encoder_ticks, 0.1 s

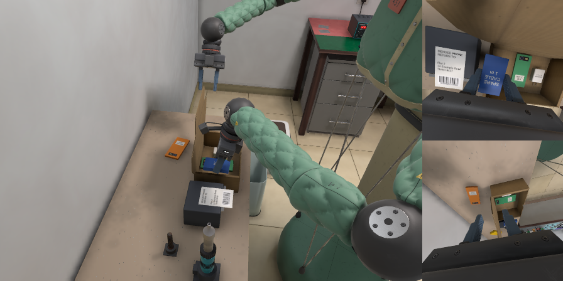R joints 28 65 -46 121 78 -61 -32, 620 -287 218, 15 49 -86, -96 28 -1, 43. L joints 61 35 -94 113 46 -75 64, 637 18 117, 23 -8 -97, -34 -94 0, 47. Torso joints 854. Camera 816 724 814, -16 -75 -64, -98 18 3
2366,2791,1523,3419,2940,1356,1685,43,2742,2442,983,3335,2576,1194,2779,47,854

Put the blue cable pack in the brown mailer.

2364,2787,1522,3418,2930,1360,1697,43,2728,2402,983,3324,2550,1174,2833,46,854
